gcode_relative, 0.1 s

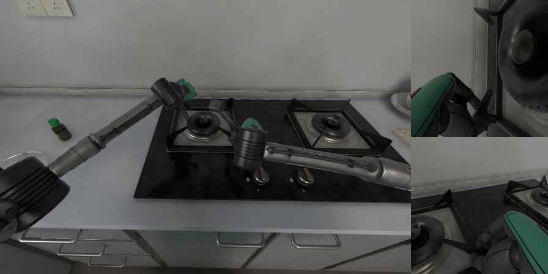R 544 -87 51, 45 30 -84, 69 -72 12, 0, tips 16 37 123, 16 57 125, 6 45 63, -10 43 56, -22 41 51. L 734 95 46, 54 39 -75, -69 71 -12, 0, tips 15 -36 124, 16 -55 126, 7 -45 63, -11 -43 56, -22 -42 51. Base. Head 0 35. Camera 170 0 432, 70 0 -71, 0 -100 0

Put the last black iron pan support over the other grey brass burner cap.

T1 G91 G1 X0.2 Y-0.1 Z11.9 A0.0 B0.0 C0.0 S17.2
T1 M100 (thumb) -1.1 -6.6 0.6
T1 M100 (index) -0.8 6.4 0.4
T1 M100 (middle) 0.0 -1.0 5.0
T1 M100 (ring) 0.0 1.0 0.0
T1 M100 (little) 1.0 -1.0 3.0
T2 G91 G1 X0.0 Y-0.2 Z11.0 A0.0 B0.0 C0.0 S16.8
T2 M100 (thumb) 0.2 6.6 -0.5
T2 M100 (index) 0.1 -5.3 -0.6
T2 M100 (ring) 0.0 1.0 1.0
T2 M100 (little) -1.0 -1.0 1.0
